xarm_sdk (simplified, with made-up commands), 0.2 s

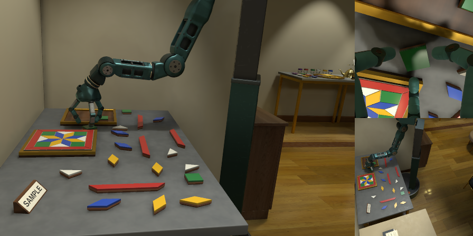R 477 225 31, 0 0 -100, -98 -20 0, 61, tips 0 -39 146, 34 19 146, -34 20 146. Base. Camera -149 1350 419, 22 -94 -27, -97 -24 7
arm.set_servo_cartesian([477.2, 224.9, 30.9, -179.9, 0.0, -78.2])
arm.set_gripper_position(353)
arm.move_thumb(0.0, -39.1, 145.7)
arm.move_index(33.5, 19.3, 145.9)
arm.move_middle(-33.8, 19.5, 146.0)
base.move(0.0, 0.0, 0.0)

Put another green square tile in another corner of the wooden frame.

arm.set_servo_cartesian([477.2, 225.5, 26.3, -179.9, 0.0, -78.2])
arm.set_gripper_position(350)
arm.move_thumb(0.0, -39.2, 145.7)
arm.move_index(33.9, 19.0, 145.9)
arm.move_middle(-34.0, 19.0, 146.1)
base.move(0.2, 0.0, 0.0)
